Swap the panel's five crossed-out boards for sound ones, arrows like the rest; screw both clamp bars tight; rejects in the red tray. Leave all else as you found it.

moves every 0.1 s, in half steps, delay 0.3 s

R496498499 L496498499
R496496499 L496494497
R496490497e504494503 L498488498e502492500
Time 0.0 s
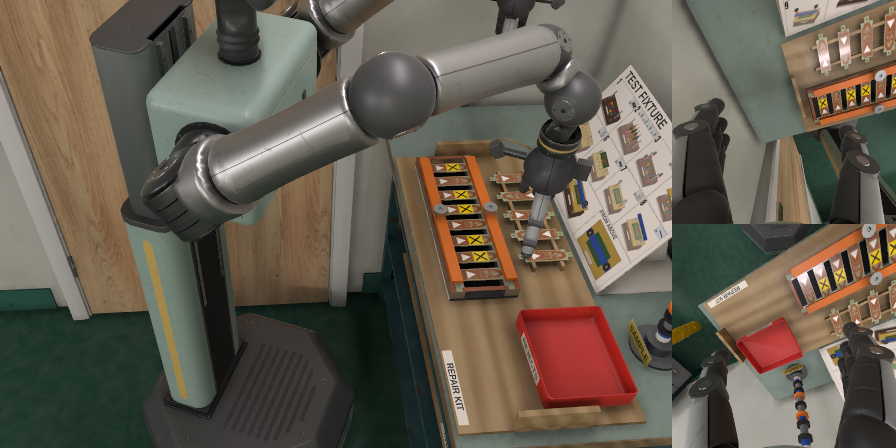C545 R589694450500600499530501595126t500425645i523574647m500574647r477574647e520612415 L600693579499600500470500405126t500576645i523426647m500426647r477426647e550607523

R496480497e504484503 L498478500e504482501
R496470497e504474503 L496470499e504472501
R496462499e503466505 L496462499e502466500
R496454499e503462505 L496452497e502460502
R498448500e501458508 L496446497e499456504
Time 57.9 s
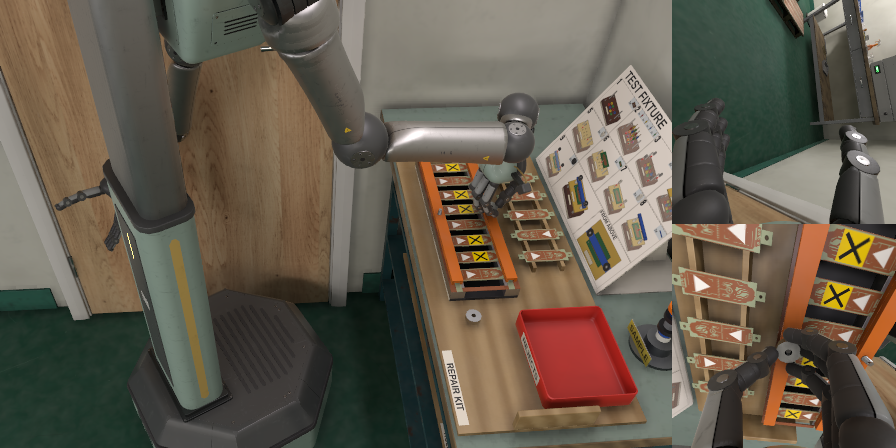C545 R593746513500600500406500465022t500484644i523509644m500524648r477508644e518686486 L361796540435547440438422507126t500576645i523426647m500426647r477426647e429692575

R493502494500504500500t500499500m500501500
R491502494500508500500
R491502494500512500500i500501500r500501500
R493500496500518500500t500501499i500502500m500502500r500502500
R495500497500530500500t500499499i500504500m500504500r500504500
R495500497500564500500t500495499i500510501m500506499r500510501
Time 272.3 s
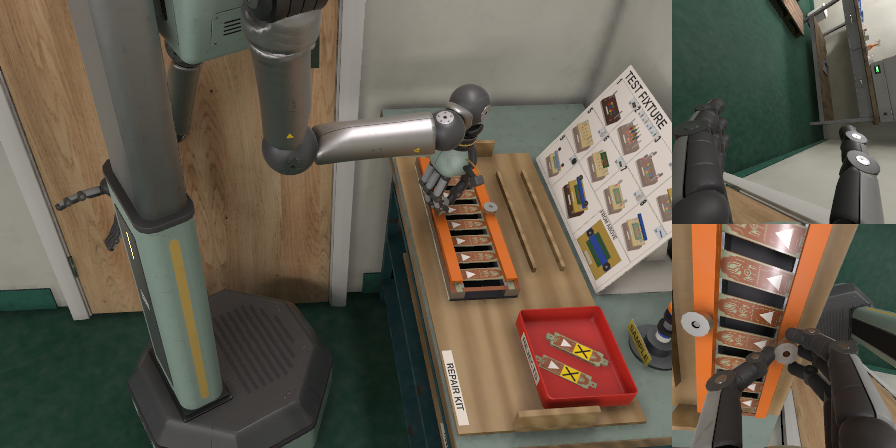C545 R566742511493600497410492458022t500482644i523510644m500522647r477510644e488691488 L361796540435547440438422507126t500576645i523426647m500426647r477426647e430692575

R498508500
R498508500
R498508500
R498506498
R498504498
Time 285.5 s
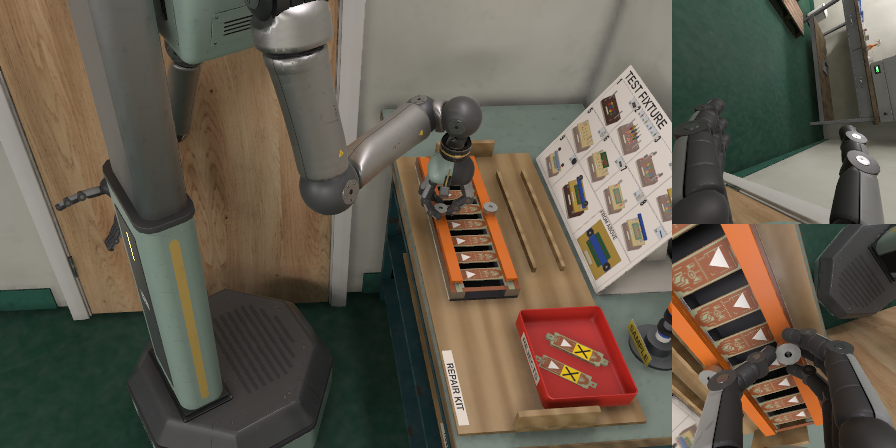C545 R566746510500600500402500521023t500483644i523507644m500524648r477509645e505690462 L361796540435547440438422507126t500576645i523426647m500426647r477426647e429692575

R494498501500496500500t500501499m500501500r500498499e484504499
R492500500500494500500t500501499r500498499e488502500
R491500502500490500500t500501499i500500499m500502500r500500499
R491498502500482500500t500501500i500501500m500502500
R494498501500472500500t500499500i500503500m500503500r500503500
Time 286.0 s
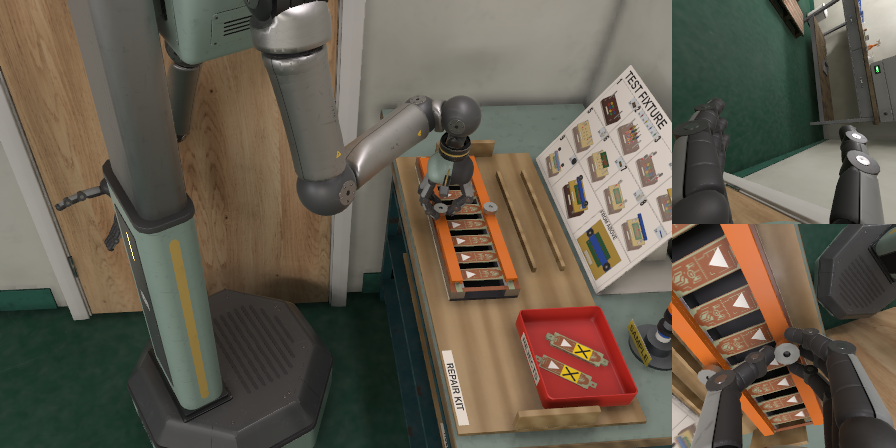C545 R566746510500600500402500519026t500481645i523509645m500524647r477511645e503690461 L361796540435547440438422507126t500576645i523426647m500426647r477426647e430692574

R496498501500440500500t500496500i500510501m500506500r500509501
R496500501500404500500t500493499i500514501r500513501
R496500499502386500500t500493499i500513501m500502499r500511501
R498498500502384502500t500494499i500509501m500499499r500507501e460506514
R500498498500384500500t500498500m500498499r500504501
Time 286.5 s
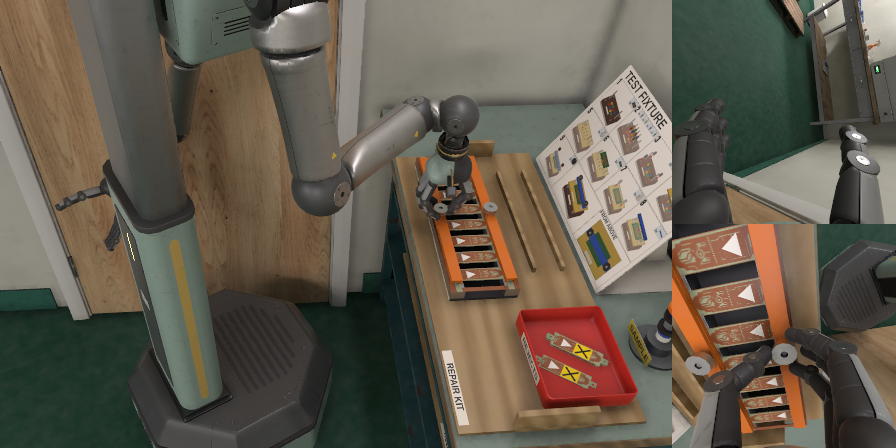C545 R565746511500600500402500483035t500476645i523514645m500529648r477515645e499691462 L361796540435547440438422507126t500576645i523426647m500426647r477426647e430692575

R500498498500384500500t500501500i500502501m500497500
R498498500500386500500m500497500
R498498500502384500500m500497500
R498498500502384500500
R498498500500384500500
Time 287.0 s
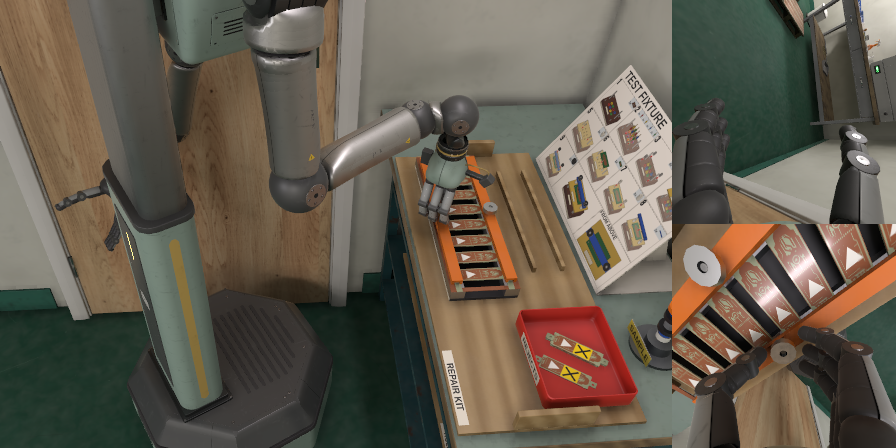C545 R565746510500600499472499404039t500471644i523525646m500528647r477525646e490692465 L361796540435547440438422507126t500576645i523426647m500426647r477426647e430692575

R500498498500384500500
R500500498500384502500
R498500500500384502500
R498498500502384502500
R500498500502384500500
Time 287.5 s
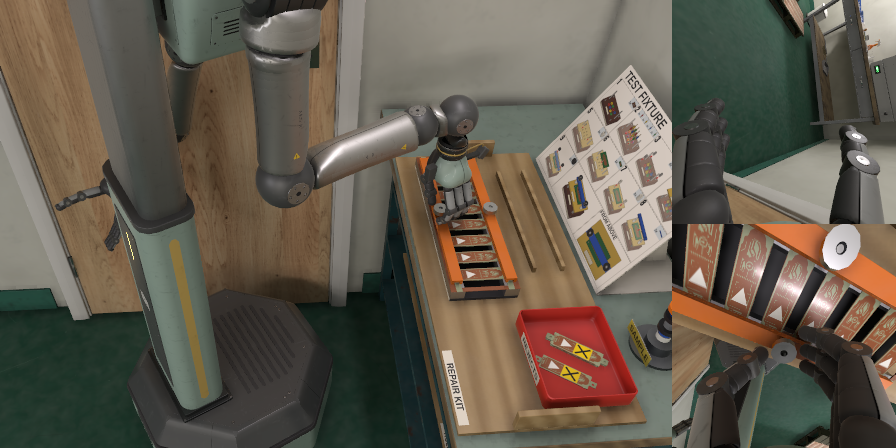C545 R565746510500600500573500432036t500472644i523525647m500526647r477525647e485692469 L361796540435547440438422507126t500576645i523426647m500426647r477426647e430692575

R500498500502384500500
R498498500500384500500
R498500500500384502500
R500500500500386502500
R498498500500384502500
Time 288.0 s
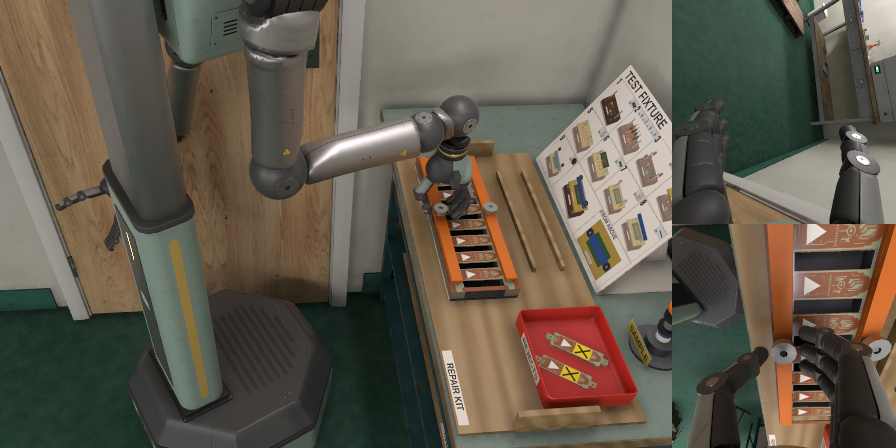C545 R565746511500600500594500535036t500472644i523525647m500526647r477525647e482692475 L361796540435547440438422507126t500576645i523426647m500426647r477426647e430692575

R498498498500382500500
R498498500502384500500
R498498500500386502500
R498498500500384502500
R500498500500386502500
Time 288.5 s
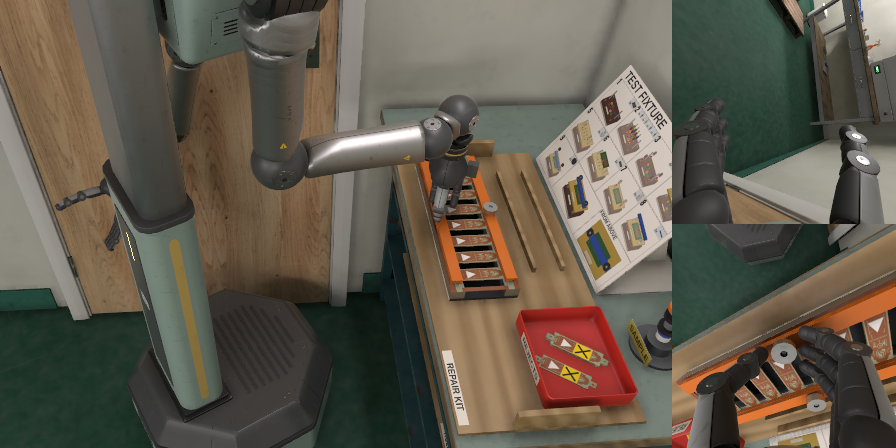C545 R565746511501600500510500599036t500472644i523525647m500526647r477525647e483692481 L361796540435547440438422507126t500576645i523426647m500426647r477426647e430692575

R498500498500386502500
R498500498500388502500e508496520
R498498500500390500500e503498507
R498498498502390500500e500500500
R498498498500388502500e500500500
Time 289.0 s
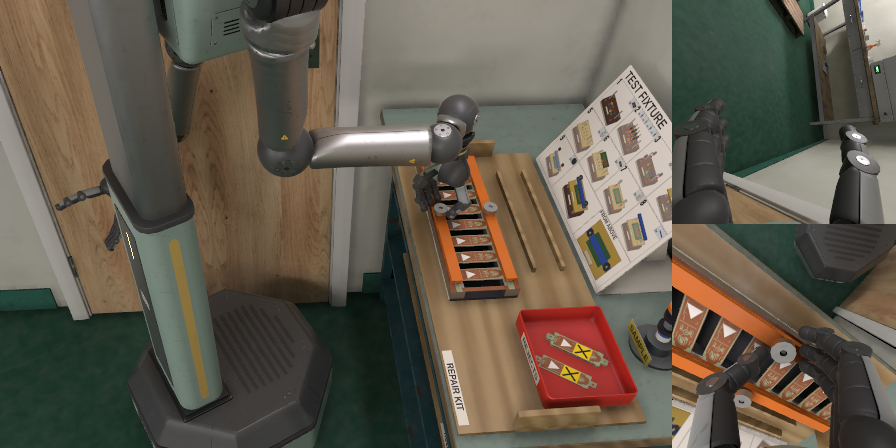C545 R565746511500600500416500554036t500472644i523525647m500526647r477525647e486691488 L361796540435547440438422507126t500576645i523426647m500426647r477426647e430692575

R498498500500390502500e500500500
R500498500500388500500e500500500
R498498498500418500500e498500500
R498498498500464500500
hold
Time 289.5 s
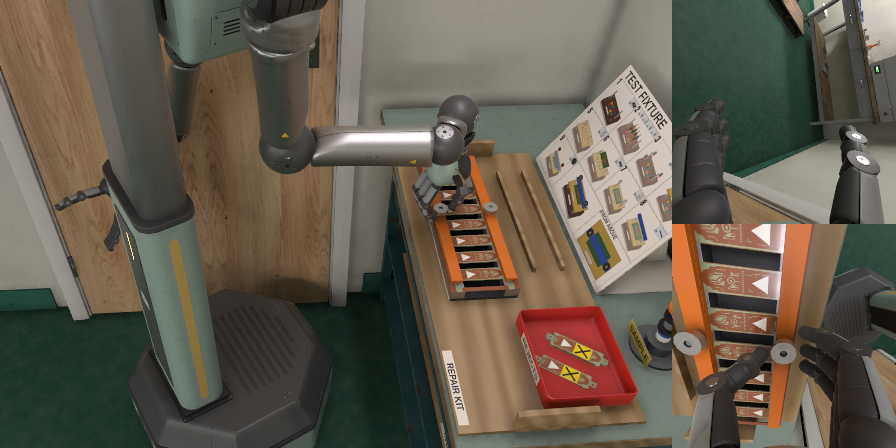C545 R565746511500600500411500454036t500472644i523525647m500526647r477525647e486691488 L361796540435547440438422507126t500576645i523426647m500426647r477426647e430692575

hold
R500498500500502500500t500501500i500498500m500498500r500498500
R502498500500504500500t500505500i500494500m500494500r500495500
R504498501500508500500t500508500i500495500m500491500r500491500
R502500502500510500500t500510500i500495500m500495500r500495500
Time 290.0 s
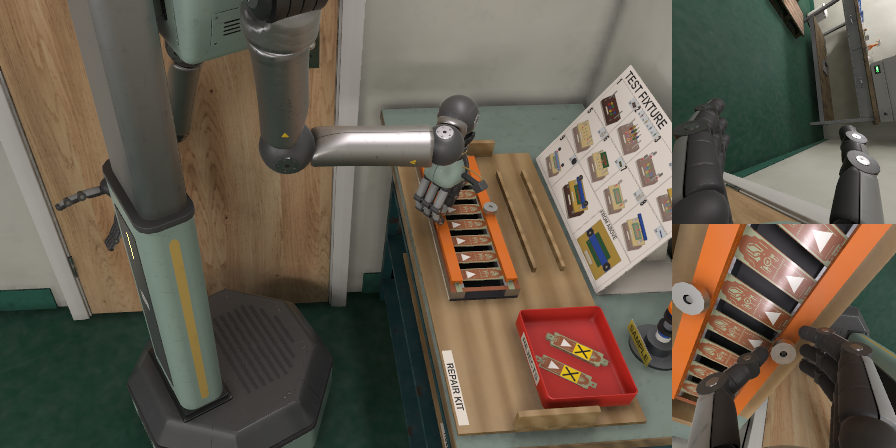C545 R565746510500600500427500432036t500473644i523525647m500526647r477525647e486691488 L361796540435547440438422507126t500576645i523426647m500426647r477426647e430692575

R500500502500516500500t500504501i500495500m500500499r500495500
R500500500500530498500t500504500i500495500m500500499r500496500
R500500498500564498500t500502499i500499500m500495499r500498500
R501498496500598498500t500510496i500496498m500489498r500495498
R499498496500614498500t500517492i500493496m500485496r500492496
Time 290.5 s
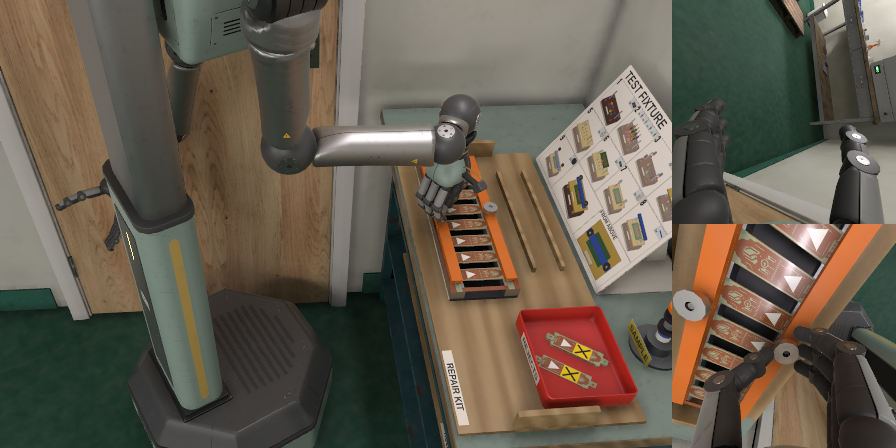C545 R566746511500600500419500441026t500480645i523518647m500524647r477517647e486691487 L361796540435547440438422507126t500576645i523426647m500426647r477426647e430692575

R497498495500616498500t500518492i500492497m500484496r500492497
R497498495500618498500t500518492i500493498m500483495r500493498
R496498497500616498500i500496499
R495498497500614498500m500481495
R494498499500616498500t500517493m500481494
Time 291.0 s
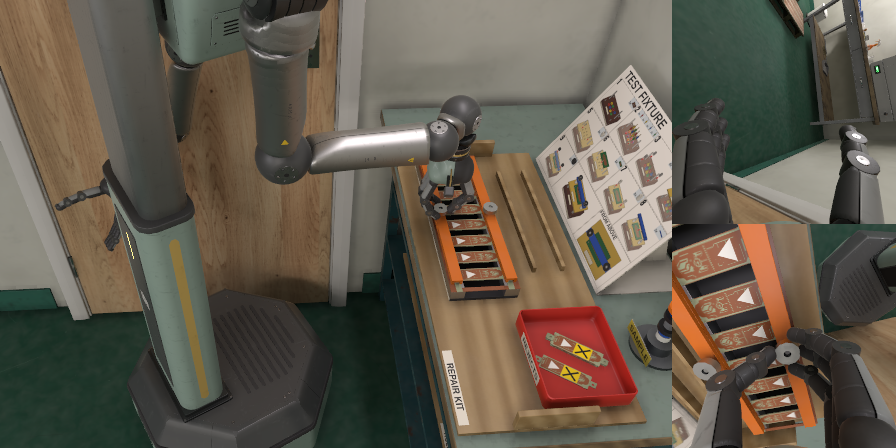C545 R566746510500600500405500533023t500483644i523510643m500524647r477509643e484692480 L361796540435547440438422507126t500576645i523426647m500426647r477426647e430692575

R494498499500616498500i500499500m500480494
R494498501498616498500
R496498501498616500500
R496498501500614498500t500515493m500481494
R495498503498614498500t500514494i500501501m500482495r500501501
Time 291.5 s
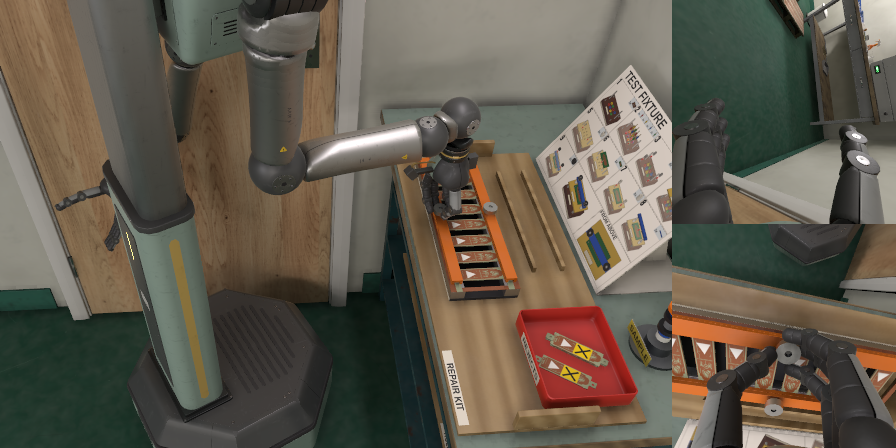C545 R565746509500600500487500599023t500484644i523507643m500524647r477506643e482692474 L361796540435547440438422507126t500576645i523426647m500426647r477426647e430692574

R497498504498618500500t500513495i500502501
R500498502500616500500r500501501
R500498502500616498500t500512495m500483495r500501500
R500500502498614498500t500511495i500502500r500502500
R500500502498616500500t500511496i500502501m500484496
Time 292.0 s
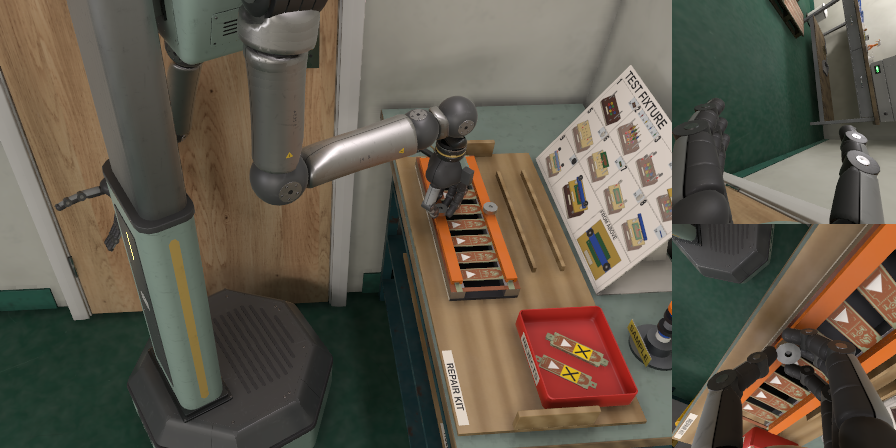C545 R564746510500600500583500556023t500484644i523508644m500524647r477507644e484692468 L361796540435547440438422507126t500576645i523426647m500426647r477426647e430692575

R500498502500618500500t500510496m500485496
R502498500500616498500t500512495m500484495e533498488
R502500500500616498500i500499500m500483495
R502500500500616500500r500499500
R502498498500616500500
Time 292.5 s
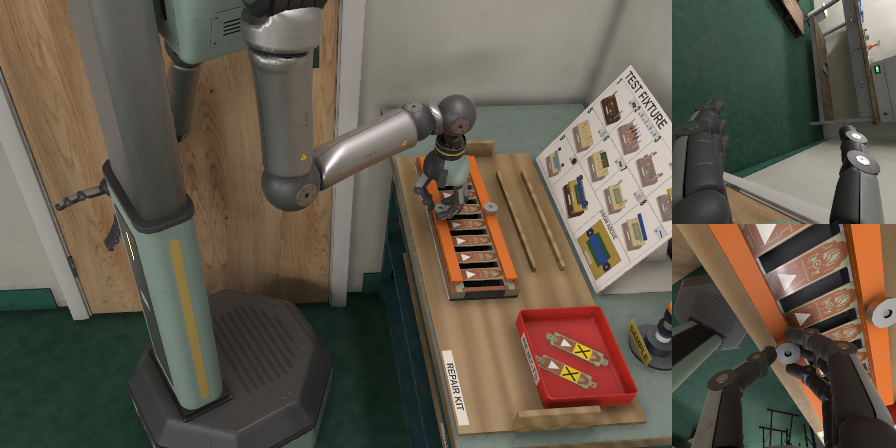C545 R564746511500600500587500451023t500483644i523510644m500524648r477508644e491692464 L361796540435547440438422507126t500576645i523426647m500426647r477426647e430692575

R500498498500614500500
R500500498500616500500
R501500496500616500500e521496496
R499498496500614500500e509498498
R499498496498616500500e502500500
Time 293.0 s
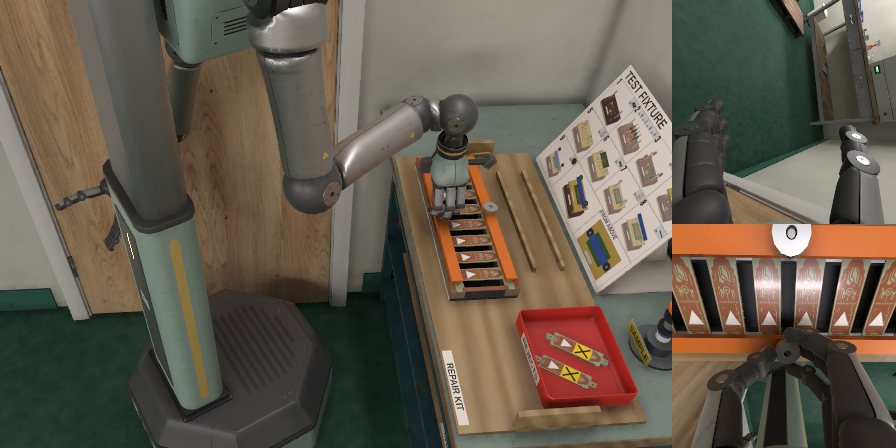C545 R565747512500600500495500400023t500483644i523509644m500524648r477508644e500691463 L361796540435547440438422507126t500576645i523426647m500426647r477426647e430692575

R499500496498616500500e500500500
R499500496500618498500e502500498
R497498495500614498500e509498498
R496498497500606498500e509498496
R496500497500566500500
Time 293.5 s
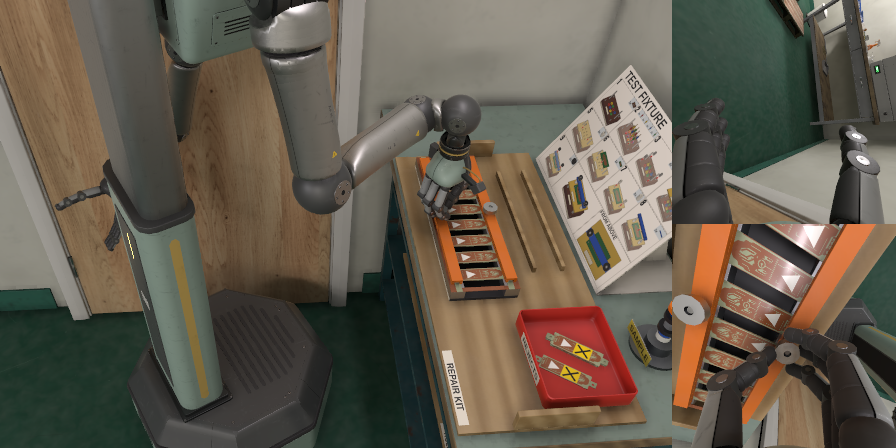C545 R566747511500600500408500460023t500483644i523509644m500523647r477508644e502690462 L361796540435547440438422507126t500576645i523426647m500426647r477426647e430692574

R496498499500524500500
hold
hold
R496498501500498500500t500509497m500488497
R494498501500496500500t500503499m500496499
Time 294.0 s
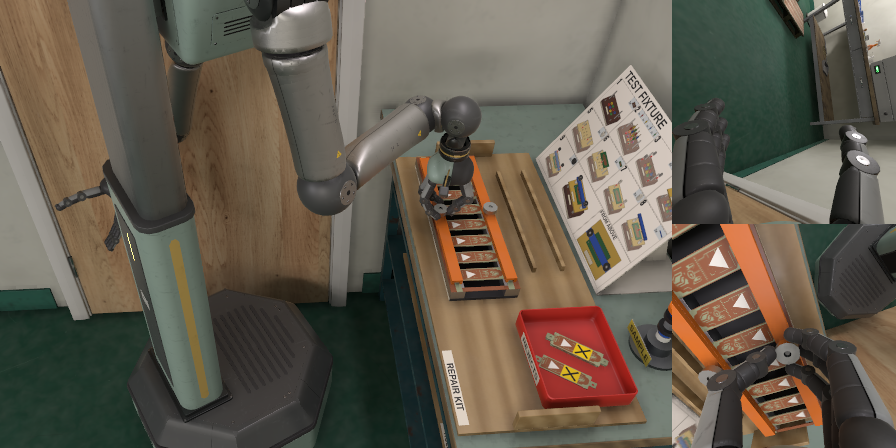C545 R566747510500600500402500521023t500483644i523509644m500523648r477508644e504690461 L361796540435547440438422507126t500576645i523426647m500426647r477426647e430692574

R492498500500492500500t500499500m500501500
R490500500500488500500i500501500r500501500
R492500500500482500500i500502500m500502500r500502500
R493500503500470500500t500501499m500502500
R495500503502434502500t500500499i500504500m500504500r500504500
R495498503502400502500t500496499i500510501m500506499r500511501
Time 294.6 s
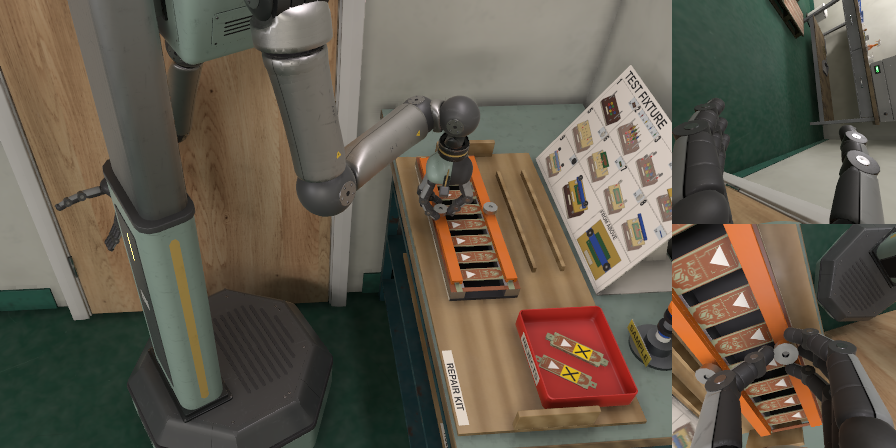C545 R565747510500600500401500515027t500479645i523509644m500524648r477508644e503690461 L361796540435547440438422507126t500576645i523426647m500426647r477426647e430692574

R493498503500386500500t500494499i500512502m500504499r500514502
R493498503500380500500t500494499i500511501m500501499r500512502
R494498499500382500500t500496500i500507501m500499500r500508502
R496498499502382500500t500499500m500497500
R496498497502384500500t500501501m500497500
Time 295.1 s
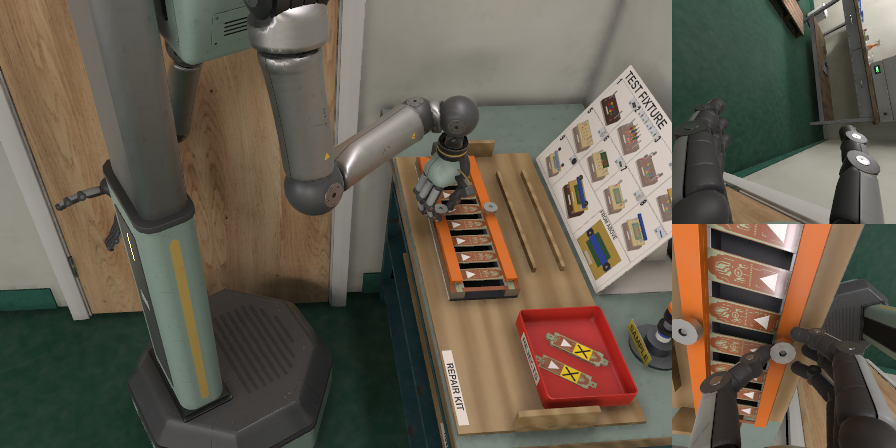C545 R564747511500600500419499441038t500474645i523520646m500529647r477519645e496691463 L361796540435547440438422507126t500576645i523426647m500426647r477426647e430692574

R495498495500384500500
R497498493500386500500
R499498494502384502500t500501500m500499500
R501500494502384502500
R503500495500386500500
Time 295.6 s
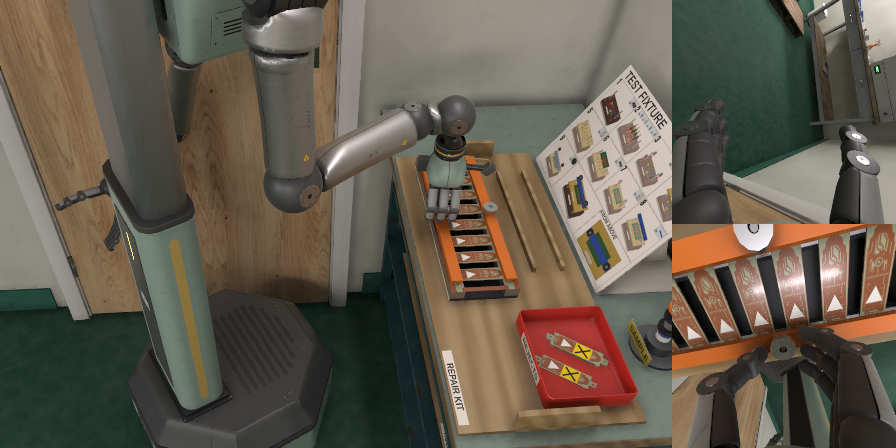C545 R563747510500600499518499402036t500472645i523525646m500526647r477525647e487692465 L361796540435547440438422507126t500576645i523426647m500426647r477426647e430692574

R505498497500386500500
R505498497502384500500
R504498499502384502500
R504498501500384500500
R504500501500384500500
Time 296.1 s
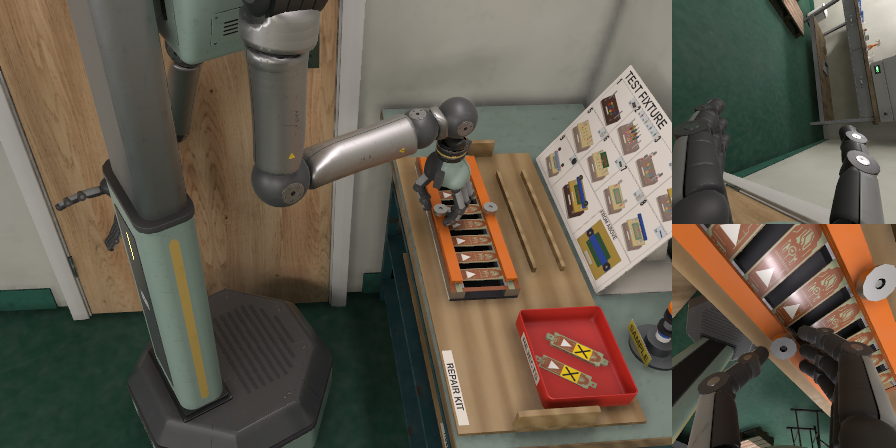C545 R565746509500600500596500472035t500473645i523525646m500526647r477525647e483692470 L361796540435547440438422507126t500576645i523426647m500426647r477426647e430692574

R504500503500386502500
R503498505500384502500
R503498505502386500500
R501498504502386502500
R499498504500386502500
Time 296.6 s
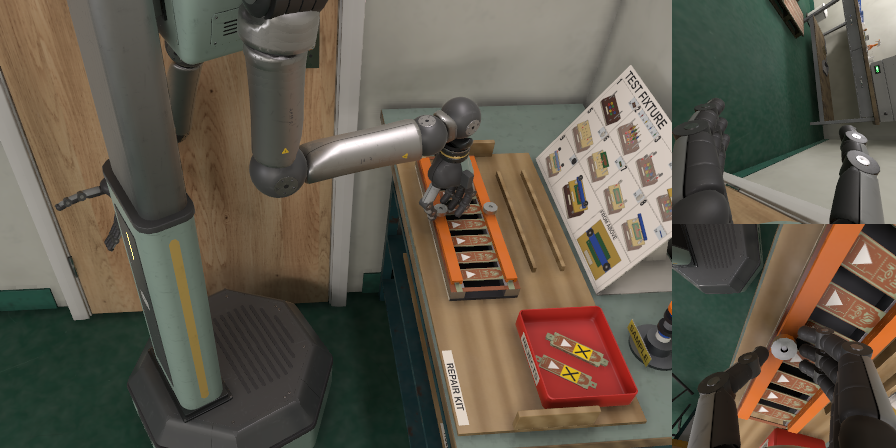C545 R566747510500600499568500574035t500473645i523525646m500526647r477525647e483692476 L361796540435547440438422507126t500576645i523426647m500426647r477426647e430692574

R497498504500386500500
R497498504500384500500e512496533
R495498503500384502500
R495498503500384502500
R493500503500386502500
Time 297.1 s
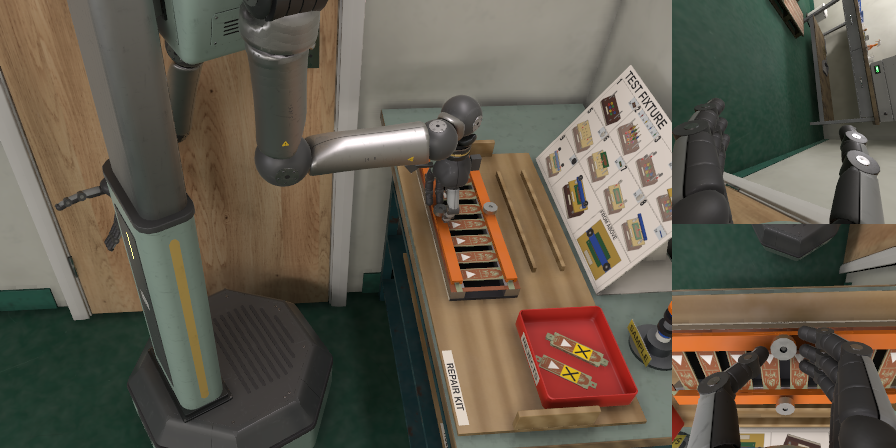C545 R566746511500600500465500594035t500473645i523525646m500526647r477525647e485692484 L361796540435547440438422507126t500576645i523426647m500426647r477426647e430692575

R494500501502384502500e500498510
R492498498502386502500e493500496
R492498498500390500500e491502492
R492498498500390500500e493502493
R495498495500392500500e493502494
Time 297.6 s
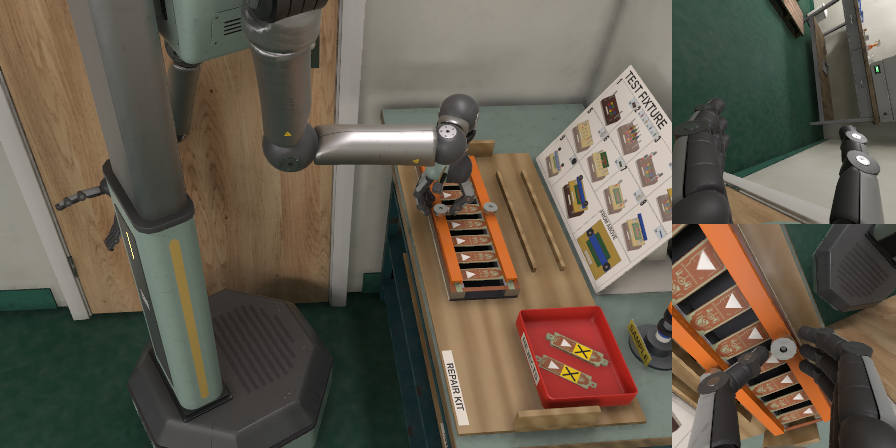C545 R565747512500600500401499511035t500473645i523525646m500526647r477525647e486691489 L361796540435547440438422507126t500576645i523426647m500426647r477426647e429692575

R496498497500426500500
R498500500500470500500
hold
R498498498
Rt500501500m500499500r500499500
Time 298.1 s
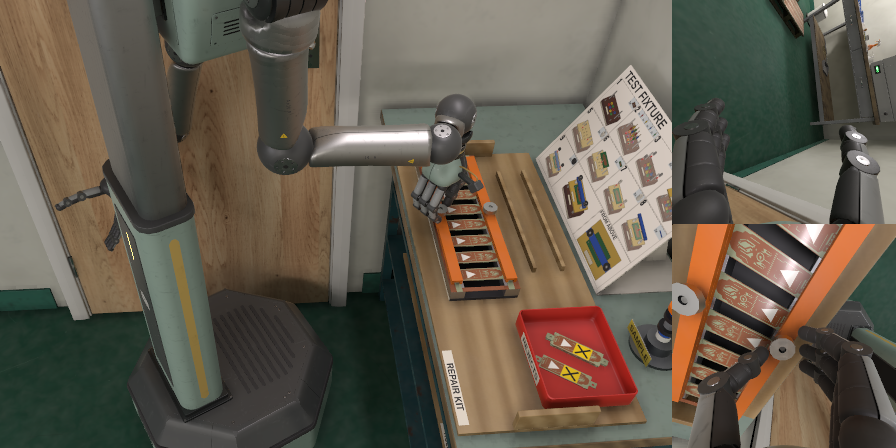C545 R564746511500600500426500432035t500473645i523525646m500526647r477525647e485691488 L361796540435547440438422507126t500576645i523426647m500426647r477426647e430692574

R498498500500502500500t500505500i500497501m500495500r500495500
R500500502500504500500t500508500i500493501m500492500r500492500
R502500502500506500500t500511500i500490500m500490500r500490500
R500498500500510500500t500511500i500489500m500489500
R500498500500516500500t500509496i500496498m500494498r500497498
R500500500500524500500t500521489i500492496m500486494r500492496
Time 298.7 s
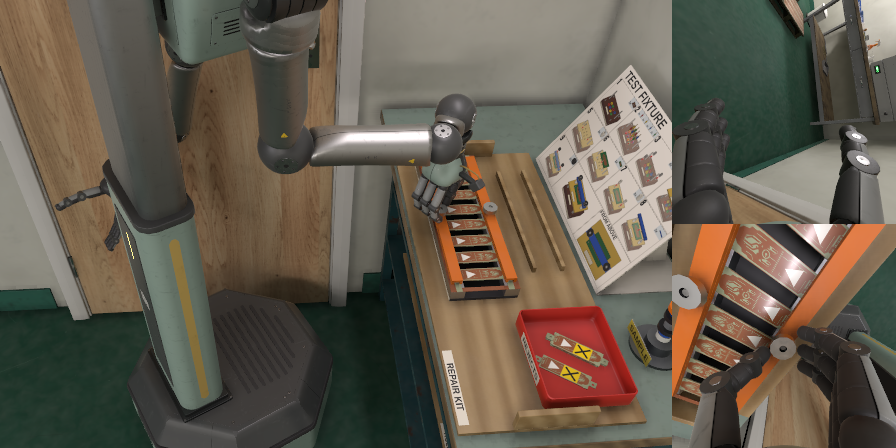C545 R564747512500600500426500433026t500477645i523521647m500521647r477520647e486691488 L361796540435547440438422507126t500576645i523426647m500426647r477426647e430692575

R500500500500556498500t500529483i500489494m500481491r500488494
R502498498500592498500t500523488i500492496m500483493r500492497
R503496496500612498500t500524487i500491496m500481493r500495498
R501496496500614498500t500527484i500489495m500479491r500497498
R501496496500616498500t500528483m500478491r500497498
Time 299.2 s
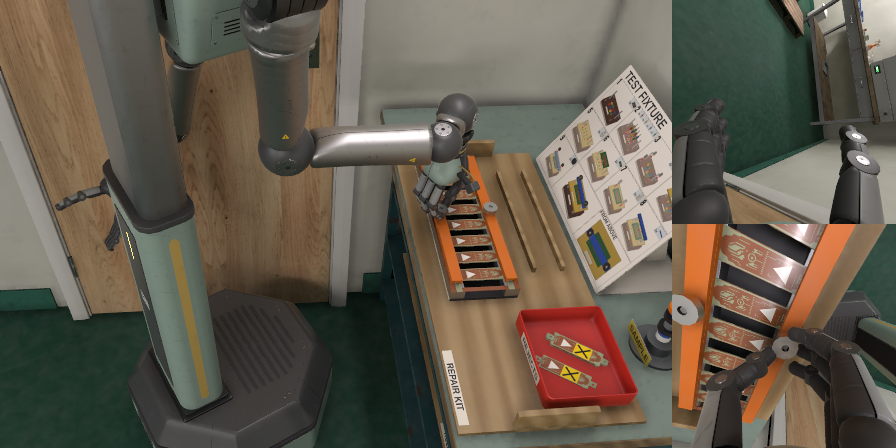C545 R565747512500600500407500463020t500483644i523513645m500521647r477507642e485692485 L361796540435547440438422507126t500576645i523426647m500426647r477426647e430692574

R499496496500616498500t500530482i500486494m500475490r500494498
R499496496498614498500t500531483i500486495
R497496495498616500500r500497500
R497496495500614498500
R495496497498616498500
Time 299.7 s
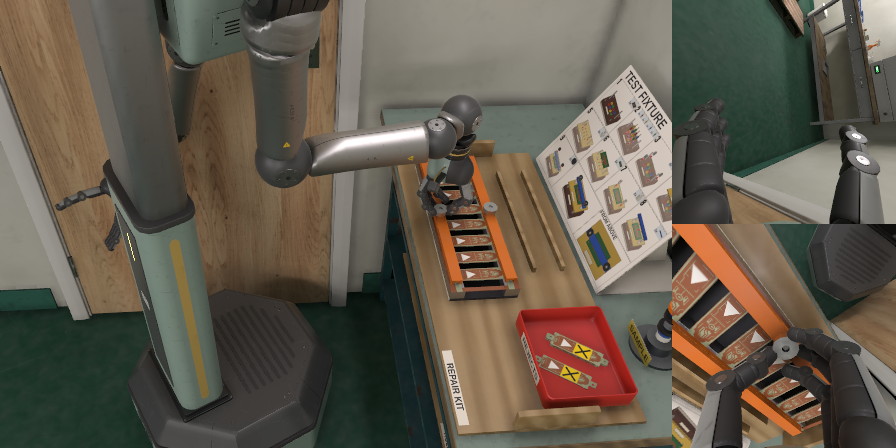C545 R567747511500600500424500565019t500484643i523513644m500521647r477501640e484692478 L361796540435547440438422507126t500576645i523426647m500426647r477426647e430692574

R495496497498616498500
R494496499500614498500
R494496499500616498500
R494496501498614498500
R494496501498616498500
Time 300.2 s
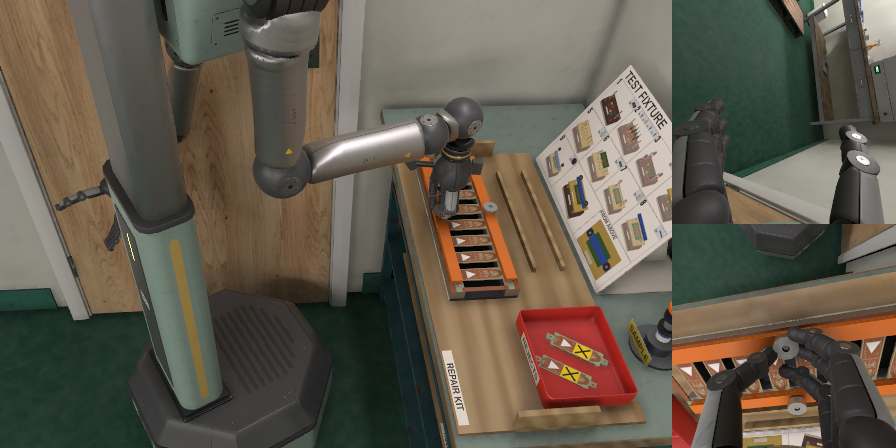C545 R567747509500600500522500597019t500484644i523513645m500521647r477499640e484692473 L361796540435547440438422507126t500576645i523426647m500426647r477426647e430692574

R494496501498616498500m500474490e519498475
R495496503500614500500
R495496503500614500500
R497496504498616498500
R497496504498616498500
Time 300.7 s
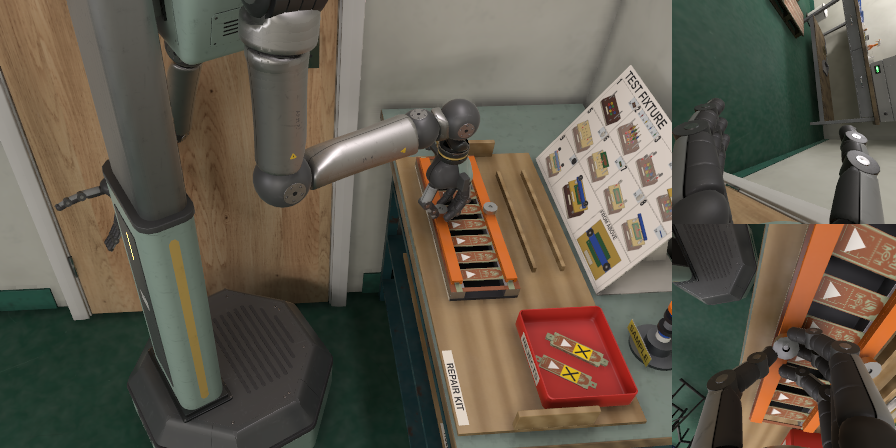C545 R565747509500600500597500526019t500484644i523513645m500521647r477499640e486692467 L361796540435547440438422507126t500576645i523426647m500426647r477426647e429692575

R500496502500598500500
R502496502500574500500t500530483m500473489
R502496500500564500500
R502496500500562500500
R502496500500560500500
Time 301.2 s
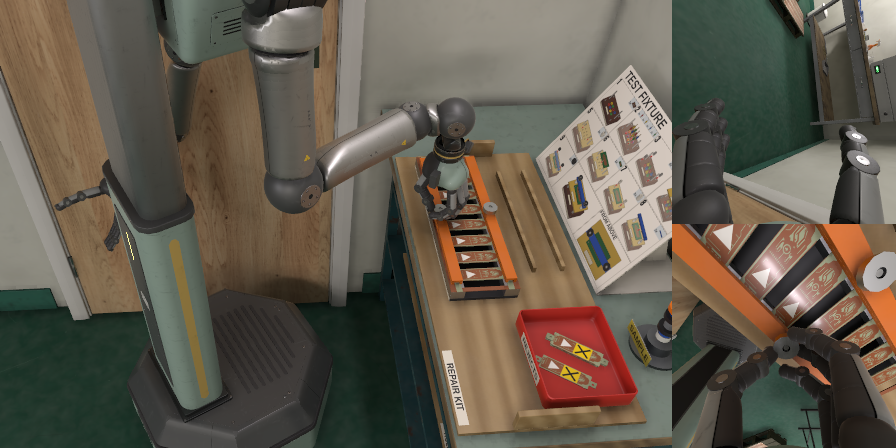C545 R563747510500600500575500433019t500484644i523513645m500521647r477499640e491692463 L361796540435547440438422507126t500576645i523426647m500426647r477426647e429692575

R502496498500560498500
R500496498500562498500
R500496498500560500500
R501496496500550500500e526496491
R499496496500534500500t500529483i500489496m500472488
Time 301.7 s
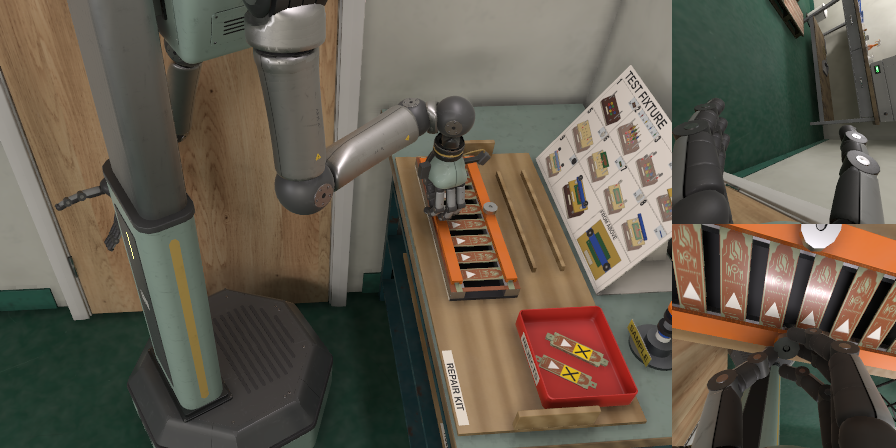C545 R563747511500600500528500404019t500485643i523512645m500521647r477499640e495691462 L361796540435547440438422507126t500576645i523426647m500426647r477426647e429692575

R498498498500486500500
hold
hold
hold
hold
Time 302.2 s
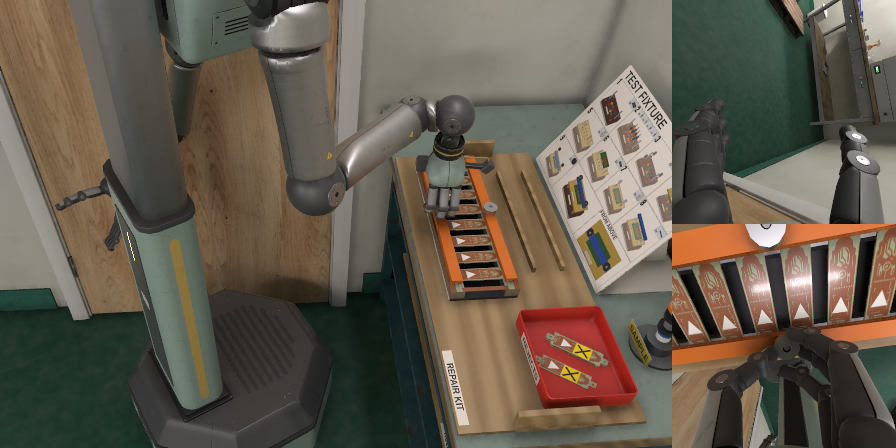C545 R563747511500600500510500400019t500485643i523512645m500521647r477499640e498691462 L361796540435547440438422507126t500576645i523426647m500426647r477426647e430692575

R498498498502516500500
R498498498502532500500
R498498498500538500500
R498498498500538500500
R496498497500534500500m500471487e502500502
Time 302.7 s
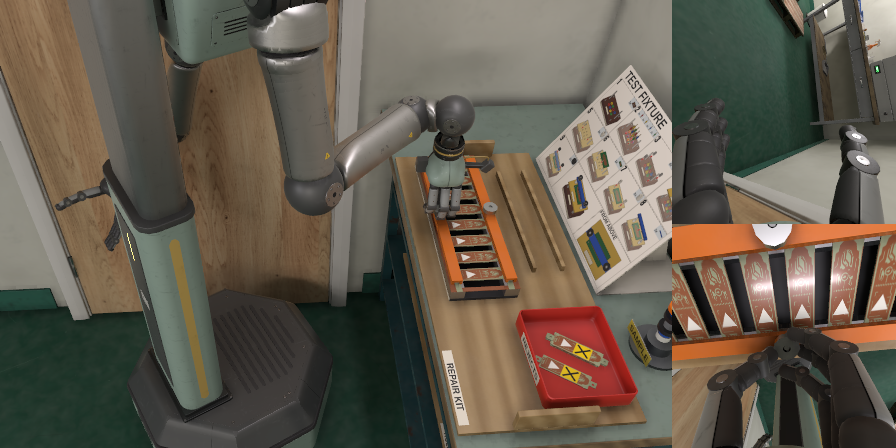C545 R563747512500600500499500400019t500485643i523512645m500521647r477499640e499691462 L361796540435547440438422507126t500576645i523426647m500426647r477426647e429692575

R496498497500530500500
R496498497502522500500
hold
R496498497500496500500
hold
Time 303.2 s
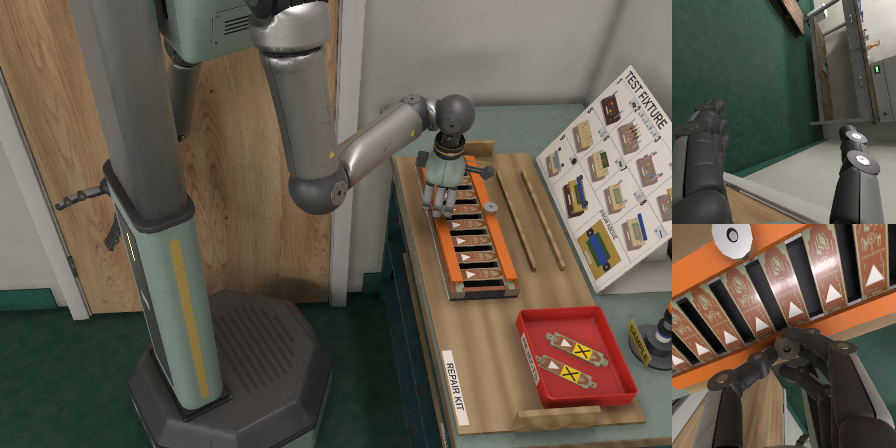C545 R564747512500600501474501404020t500485643i523511645m500522647r477499640e500690462 L361796540435547440438422507126t500576645i523426647m500426647r477426647e429692575

hold
R498498498500504500500
hold
R498498500500500500500t500528484i500490496m500470486
hold
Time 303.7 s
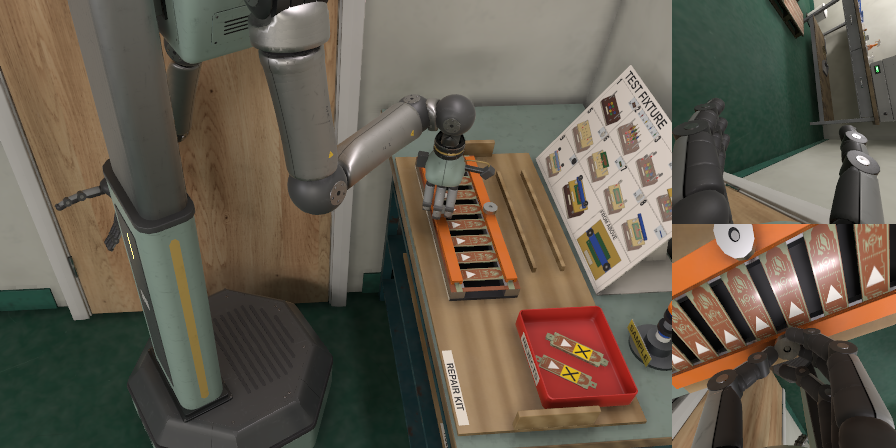C545 R564747512500600500477500403019t500485643i523511645m500522647r477499640e500690462 L361796540435547440438422507126t500576645i523426647m500426647r477426647e429692575

hold
hold
R498498498502504500500t500518492i500494498m500480493
R498498498502508500500t500503499i500499500m500496499
Rt500499500i500501500m500501500r500501500 L498500500
R496498497500506500500
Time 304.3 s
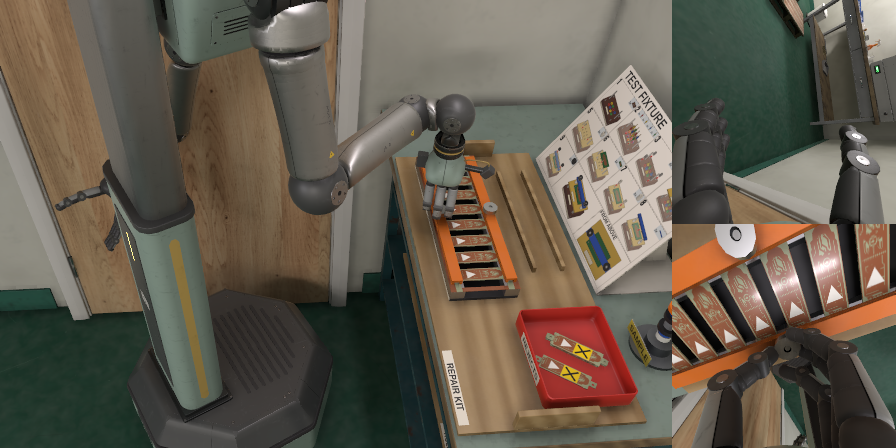C545 R564747512500600500478500402019t500485643i523511645m500522647r477499640e500690462 L361796540435547440438422507126t500576645i523426647m500426647r477426647e429692575

Rt500500499i500502500r500502500
Rt500500499m500501500r500502500
R496496499500504502500t500498499i500506500m500504499r500505500
R496494499t500492500i500515501m500507499r500516504
R496488499500502500500t500486501i500521501m500509500r500523506
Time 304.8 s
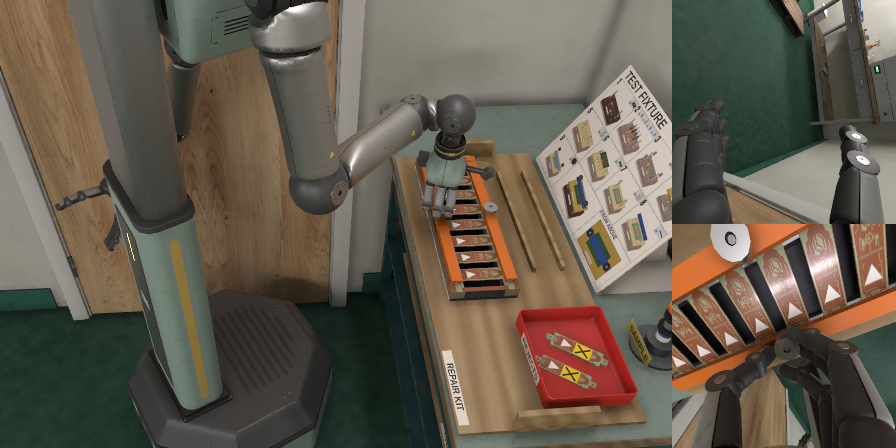C545 R564747512500600500474500403025t500481644i523511645m500524647r477501640e500690462 L361796540435547440438422507126t500576645i523426647m500426647r477426647e429692575

R496482499t500484501i500524500m500510500r500525506
R499468494500496500500t500486501i500515500m500510500r500521503
R503456486500488500500t500487500i500510500m500511499r500518501
R511458457500474500500t500488501i500507501m500511500r500515501
R517468426500462500500t500487500i500509500m500512500r500514500
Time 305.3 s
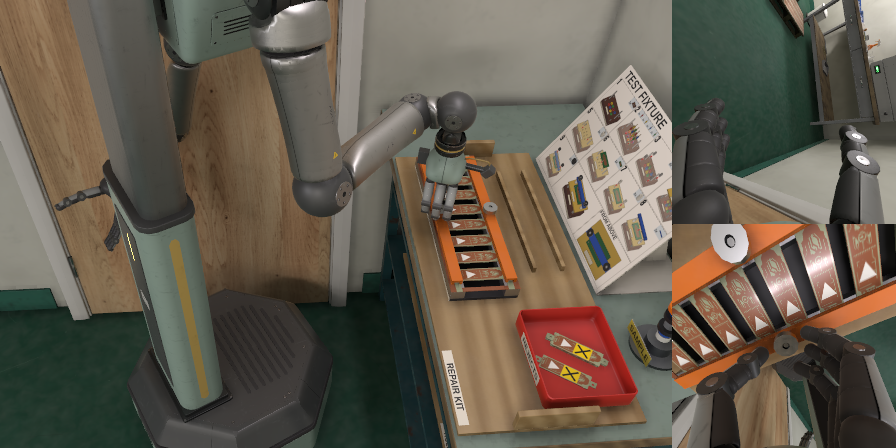C545 R564744512500600500473500404048t500468644i523534646m500534647r477525646e503689458 L360796540435547440438422507126t500576645i523426647m500426647r477426647e429692575

R525478401502454500500t500487500i500510500m500512500r500513500
R527488391502450502500t500488500i500511500m500511500r500512500
R525494387500448502500t500492500m500507500
R521496388498448500500m500502500e471500490
R510496384498446500500m500499500e467500491
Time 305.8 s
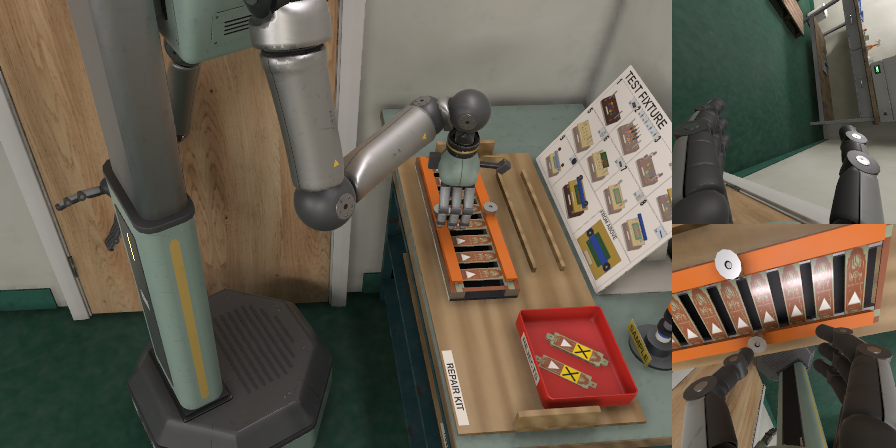C545 R569735493500600501505501400082t500451645i523547646m500551647r477547647e499688449 L361796540435547440438422507126t500576645i523426647m500426647r477426647e429692575

R495496385500446500500m500498500e462502496
R485494387500448500500m500498500
R478494387498448500500
R475496393498448500500
R477496403498454500500
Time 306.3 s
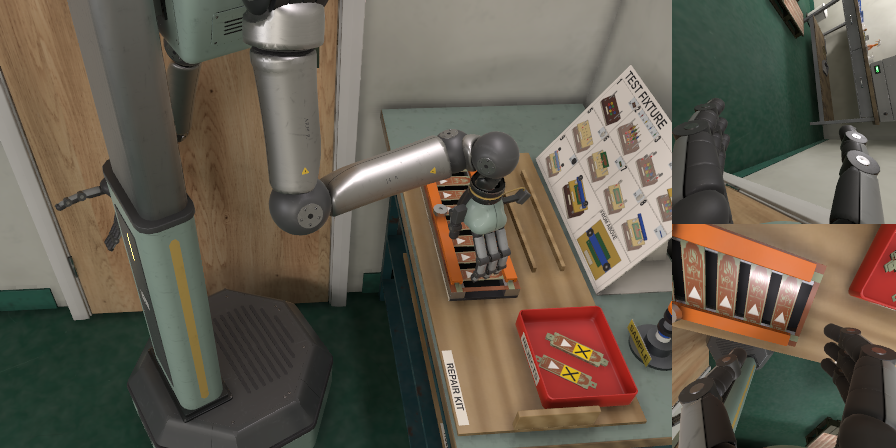C545 R572735462499600501552501415091t500446645i523553647m500554647r477552647e490688448 L361796540435547440438422507126t500576645i523426647m500426647r477426647e429692575

R484496429498466500500
R489496455498478500500
R494498478500488500500
hold
hold
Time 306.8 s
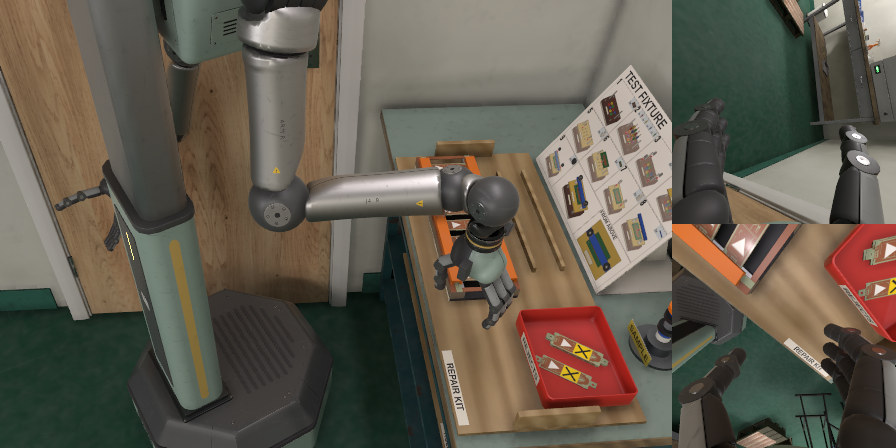C545 R566734437500600500581500442090t500445645i523553647m500554647r477553647e484689452 L361796540435547440438422507126t500576645i523426647m500426647r477426647e429692575

hold
R498498500
hold
hold
hold
